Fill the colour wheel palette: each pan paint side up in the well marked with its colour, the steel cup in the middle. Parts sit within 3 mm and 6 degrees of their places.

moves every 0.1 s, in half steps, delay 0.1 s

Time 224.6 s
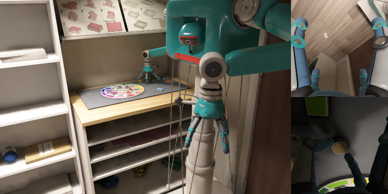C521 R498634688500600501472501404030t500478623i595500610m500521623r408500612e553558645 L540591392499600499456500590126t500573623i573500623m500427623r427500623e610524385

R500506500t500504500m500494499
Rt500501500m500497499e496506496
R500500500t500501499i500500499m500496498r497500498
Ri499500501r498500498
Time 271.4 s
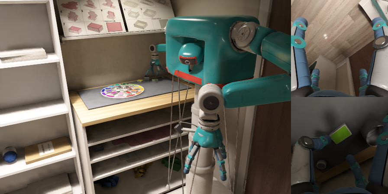C521 R516625709499600500447500585043t500472623i593500612m500528623r406500611e563562654 L540614392499600499456500590126t500573623i573500623m500427623r427500623e609543384

R571518576500506500500
R555530559500504500500
R535528536501504499500
R519520517
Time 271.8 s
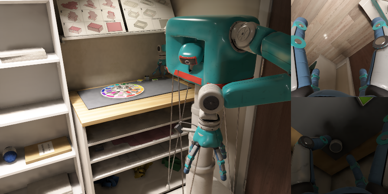C521 R530629724499600499451500587043t500472623i593500612m500528623r406500611e556559658 L540614392499600499456500590126t500573623i573500623m500427623r427500623e610543384

R507510507
hold
hold
hold
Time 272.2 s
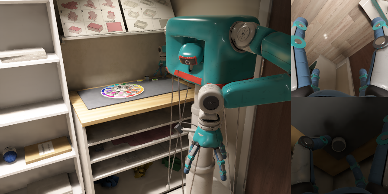C521 R532631726500600500451500587043t500472623i593500612m500528623r406500611e553559659 L540614392499600499456500590126t500573623i573500623m500427623r427500623e610543384

R503504500t500505500m500495500
R503512500t500506500
R501516499t500506500m500495500
R500516500t500506500m500494500
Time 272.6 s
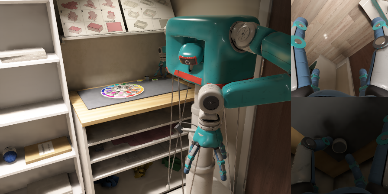C521 R532633726500600500451500587034t500476623i593500612m500524623r406500611e552560659 L540614392499600499456500590126t500573623i573500623m500427623r427500623e610543384

R500512500t500506500m500495500
R500506500t500506500m500494500
R500502500t500502500m500497500
Rt500503498i503500498m500496498r498500498
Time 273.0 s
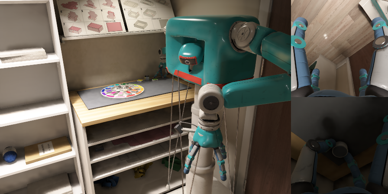C521 R532636725500600500451500587025t500482624i593500612m500520624r406500611e550561659 L540614392499600499456500590126t500573623i573500623m500427623r427500623e610543384

Ri502500499r499500499
R500498500i501500499r500500499
R500484500i499500501
R499468499r499500499
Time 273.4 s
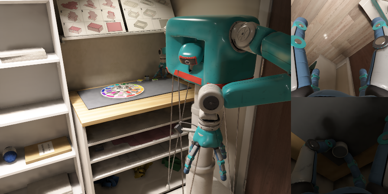C521 R532636725500600500451500587025t500482623i593500611m500520623r408500613e550561659 L540614392499600499456500590126t500573623i573500623m500427623r427500623e609543384

R490450491
R478440480500502500500
R455450460500504500500
R433468443500506500500
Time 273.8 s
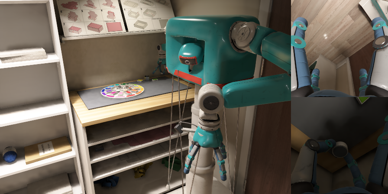C521 R528625722500600500452500588025t500482623i593500612m500520623r410500614e557558658 L540614392499600499456500590126t500573623i573500623m500427623r427500623e609543384

R415484427500506500500
R404494418499508501500
R399498415499508501500
R399498415500508500500
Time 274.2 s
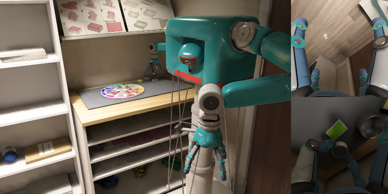C521 R509622706500600500457500590025t500482623i593500612m500520623r410500614e561561656 L540614392499600499456500590126t500573623i573500623m500427623r427500623e609543384

R400498414499508499500
R400498414497508500500
R399498415499508501500
R399498415500508500500
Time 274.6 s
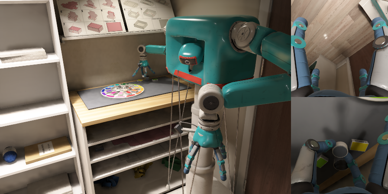C521 R487622687500600500462500593025t500482623i593500612m500520623r410500614e553567655 L540614392499600499456500590126t500573623i573500623m500427623r427500623e610543384

R400498414500508500500
R400498414499508501500
R401498415499508501500
R400500414499508501500
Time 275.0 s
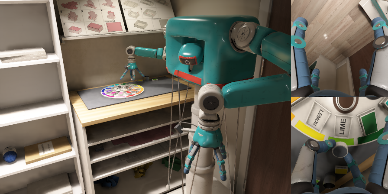C521 R465622668500600500468500595025t500482623i593500612m500520623r410500614e538573653 L540614392499600499456500590126t500573623i573500623m500427623r427500623e610543384

R400502417500508500500
R405506421500508500500
R418520430499506501500
R437530444499504501500
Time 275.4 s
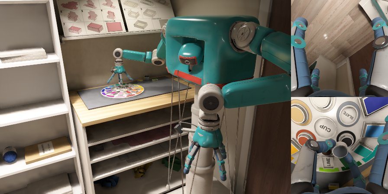C521 R444624650500600500474500596025t500482623i593500612m500520623r410500614e518578647 L540614392499600499456500590126t500573623i573500623m500427623r427500623e610543384

R461530466
R481520483500502500500
R495510493
R500502500
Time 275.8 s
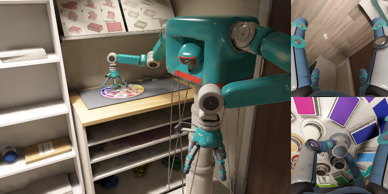C521 R436630643500600500476500597025t500482623i593500612m500520623r410500614e508581641 L540614392499600499456500590126t500573623i573500623m500427623r427500623e610543384

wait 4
R501496501
hold
hold
hold
R503500500
R503504500
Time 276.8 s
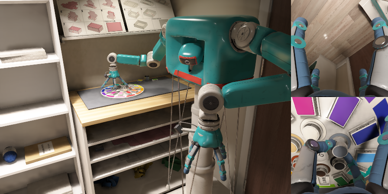C521 R436630643500600500475500597025t500482623i593500612m500520623r410500614e508581640 L540614392499600499456500590126t500573623i573500623m500427623r427500623e609543384

R501506499
R501506499
R500506500
hold
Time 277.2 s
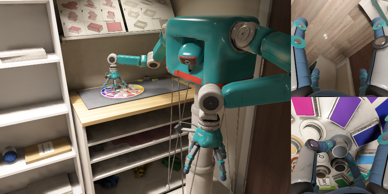C521 R436631643500600500475500597025t500482623i593500612m500520623r410500614e509581640 L540614392499600499456500590126t500573623i573500623m500427623r427500623e609543384

R500500500
hold
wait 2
Rt500501500m500498499r499500499
R500496500t500499500m500499500r499500500
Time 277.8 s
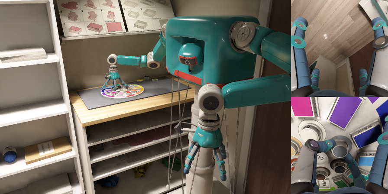C521 R436632643500600500475500597025t500482623i593500612m500520623r410500614e509581640 L540614392499600499456500590126t500573623i573500623m500427623r427500623e609543384

R501494501t500498500m500502500
R501492501t500497500m500503500r499500499
R501482501t500497500m500504500
R504472504500502500500t500492500i501500499m500507500r498500499
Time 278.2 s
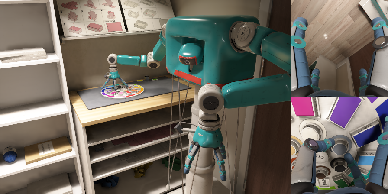C521 R436631643500600500475500597030t500479623i593500612m500522623r410500614e509581640 L540614392499600499456500590126t500573623i573500623m500427623r427500623e609543384

R517464520500508500500i502500498r496500497
R532464539500516500500i503500498r496500497
R549476562500526500500r497500497
R565490584500532500500i503500497
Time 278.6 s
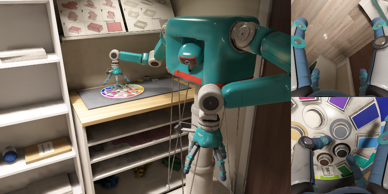C521 R441624649500600500484500599043t500472623i594500611m500528623r406500611e512580643 L540614392500600499456500590126t500573623i573500623m500427623r427500623e609543384

R575496596500538500500r497500497
R578498602500540500500r498500498
R581498604500542500500
R581498604500542500500
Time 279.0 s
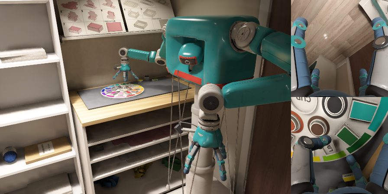C521 R457624671500600500513500599043t500472623i596500609m500528623r407500612e524578648 L540614392499600499456500590126t500573623i573500623m500427623r427500623e609543384

R580502603500540500500r498500498
R578506599501540499500r498500498
R569518585501534499500r498500498
R552528568503526500500r498500498
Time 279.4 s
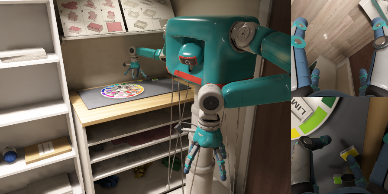C521 R474625692500600499543500591043t500472623i596500609m500528623r409500613e533575651 L540614392499600499456500590126t500573623i573500623m500427623r427500623e609543384

R532528542501516501500
R517520520500508500500
R506510508501504499500r496500497
hold
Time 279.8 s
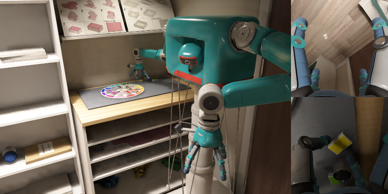C521 R481631700500600500552500585043t500472623i596500608m500528623r410500614e534574652 L540614392499600499456500590126t500573623i573500623m500427623r427500623e609543384

R500498500
Rr497500497
Rr497500497
Rr497500497
hold
R499498499
hold
